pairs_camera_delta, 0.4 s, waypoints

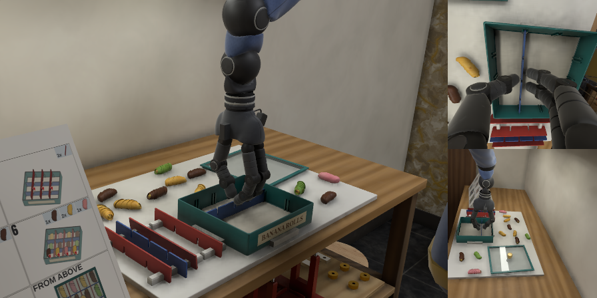R 28 88 1135, -1 95 30, 73 21 -65, 11, tips 0 -17 176, 15 16 178, -15 17 178. Base. Camera 533, 5 -94 -34

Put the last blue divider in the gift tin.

position x=-23 y=-19 z=-38 rotation rx=-0.4 ry=+14.0 rz=+4.5 grip=+1 thumb thumb_x=+0 thumb_y=+0 thumb_z=+0 index index_x=+0 index_y=+0 index_z=+0 middle middle_x=+0 middle_y=-1 middle_z=+0
